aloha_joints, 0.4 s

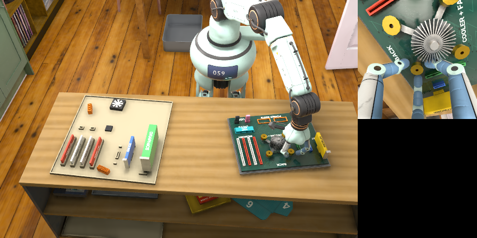R joints -23 57 61 -1 58 -110, 597 262 52, 0 1 -100, -70 71 1, 34, tips 0 -26 146, 22 12 146, -20 14 146. Torso joints 320. Base. Camera 1472 -49 1176, -67 -9 -74, -9 100 -4
[-0.407, 1.000, 1.068, -0.025, 1.008, -1.928, 0.24, 0.000, -0.026, 0.146, 0.022, 0.012, 0.146, -0.020, 0.014, 0.146, 0.320, 0.000, 0.000, 0.000]

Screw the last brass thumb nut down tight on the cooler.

[-0.408, 1.004, 1.063, -0.026, 1.014, -1.963, 0.21, 0.000, -0.021, 0.147, 0.018, 0.010, 0.146, -0.017, 0.010, 0.147, 0.320, 0.000, 0.000, 0.000]
